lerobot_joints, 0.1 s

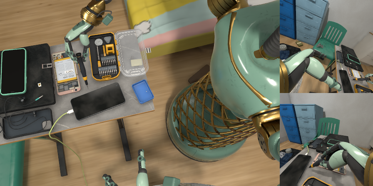R joints 119 57 41 95 -36 -13 10, 494 -179 89, 7 67 -74, 100 -5 5, 5, tips 13 30 104, 20 47 105, 5 48 106. L joints 170 22 -14 120 -109 30 150, 425 165 212, 19 -87 -45, -88 -35 32, 81, tips 13 10 103, 18 -89 104, 3 -89 105. Torso joints 419. Camera 398 200 853, -7 -29 -95, -97 22 0
{"right_j1.pos": 119.1, "right_j2.pos": 57.5, "right_j3.pos": 41.2, "right_j4.pos": 94.7, "right_j5.pos": -36.2, "right_j6.pos": -12.9, "right_j7.pos": 10.0, "right_grip.pos": 6, "right_thumb_x.pos": 13.0, "right_thumb_y.pos": 30.2, "right_thumb_z.pos": 104.3, "right_index_x.pos": 19.9, "right_index_y.pos": 47.1, "right_index_z.pos": 105.5, "right_middle_x.pos": 5.4, "right_middle_y.pos": 48.2, "right_middle_z.pos": 105.5, "left_j1.pos": 170.1, "left_j2.pos": 21.6, "left_j3.pos": -14.3, "left_j4.pos": 119.6, "left_j5.pos": -109.3, "left_j6.pos": 30.4, "left_j7.pos": 150.0, "left_grip.pos": 100, "left_thumb_x.pos": 12.7, "left_thumb_y.pos": 10.3, "left_thumb_z.pos": 103.3, "left_index_x.pos": 17.8, "left_index_y.pos": -89.0, "left_index_z.pos": 104.3, "left_middle_x.pos": 3.4, "left_middle_y.pos": -89.5, "left_middle_z.pos": 105.3, "t1.pos": 418.7}

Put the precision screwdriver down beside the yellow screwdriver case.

{"right_j1.pos": 117.3, "right_j2.pos": 57.5, "right_j3.pos": 41.6, "right_j4.pos": 94.7, "right_j5.pos": -36.0, "right_j6.pos": -11.5, "right_j7.pos": 9.3, "right_grip.pos": 0, "right_thumb_x.pos": 13.3, "right_thumb_y.pos": 39.9, "right_thumb_z.pos": 101.4, "right_index_x.pos": 18.5, "right_index_y.pos": 42.6, "right_index_z.pos": 103.1, "right_middle_x.pos": 5.0, "right_middle_y.pos": 43.1, "right_middle_z.pos": 103.8, "left_j1.pos": 170.1, "left_j2.pos": 21.6, "left_j3.pos": -14.3, "left_j4.pos": 119.6, "left_j5.pos": -109.3, "left_j6.pos": 30.4, "left_j7.pos": 150.0, "left_grip.pos": 100, "left_thumb_x.pos": 12.7, "left_thumb_y.pos": 10.2, "left_thumb_z.pos": 103.3, "left_index_x.pos": 17.8, "left_index_y.pos": -89.0, "left_index_z.pos": 104.3, "left_middle_x.pos": 3.4, "left_middle_y.pos": -89.4, "left_middle_z.pos": 105.3, "t1.pos": 418.7}
